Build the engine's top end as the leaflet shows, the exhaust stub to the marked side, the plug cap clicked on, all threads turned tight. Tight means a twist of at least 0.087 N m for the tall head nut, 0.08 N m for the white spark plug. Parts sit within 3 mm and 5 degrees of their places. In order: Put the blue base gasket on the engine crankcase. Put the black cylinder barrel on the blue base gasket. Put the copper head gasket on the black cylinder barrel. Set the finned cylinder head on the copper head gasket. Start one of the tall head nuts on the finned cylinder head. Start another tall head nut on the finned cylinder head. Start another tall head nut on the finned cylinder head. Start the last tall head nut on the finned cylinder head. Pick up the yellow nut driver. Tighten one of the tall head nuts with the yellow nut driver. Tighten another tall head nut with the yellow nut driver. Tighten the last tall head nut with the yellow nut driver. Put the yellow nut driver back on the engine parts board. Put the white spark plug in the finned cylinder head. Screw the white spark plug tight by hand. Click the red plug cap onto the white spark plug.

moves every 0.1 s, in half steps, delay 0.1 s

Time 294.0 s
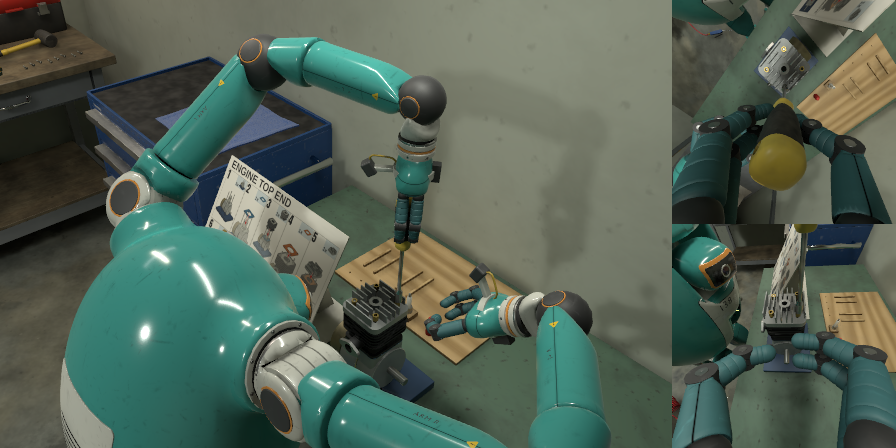C537 R544685427442556559571500570015t500483629i512516630m488516631e550646323 L530662450497600497518504598015t500516645i512481646m488487646e470605495

L501504498500512500500
L501504498500512500500
L500504500500512500500
L501504498500512500500
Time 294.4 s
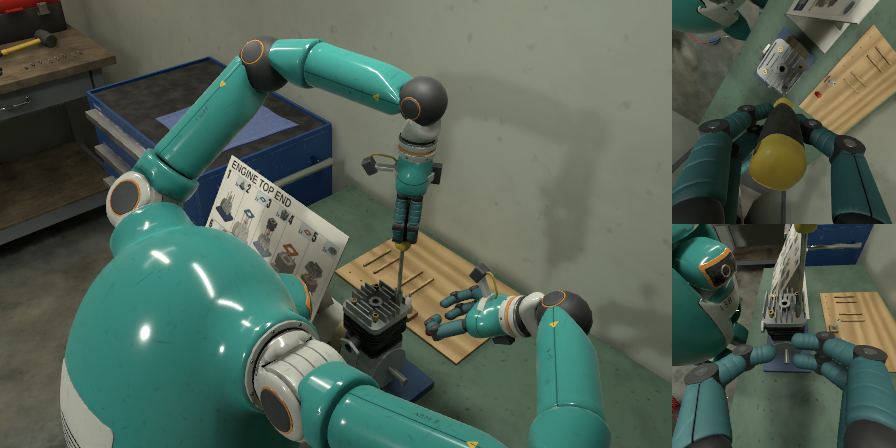C537 R544685427442556559571500570015t500483629i512516630m488516631e550646323 L530662450496600498526503597015t500516645i512481646m488487646e470606495

L501504498500512500500
L500504500500512500500
L500504500
hold
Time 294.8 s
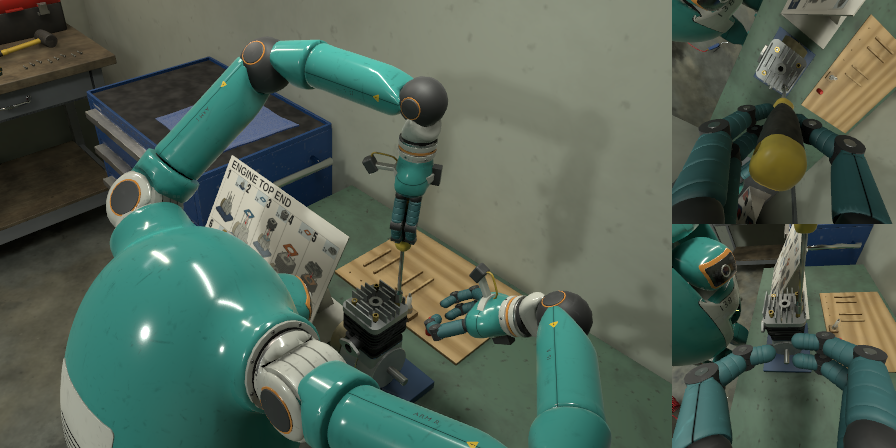C537 R544685427442556559571500570015t500483629i512516630m488516631e550646323 L530662450496600498534503594015t500516645i512481646m488487646e471606495

Lm500505498
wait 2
L500500500
L500496500
L498494499
L499494498500504500500
L499496498500522500500
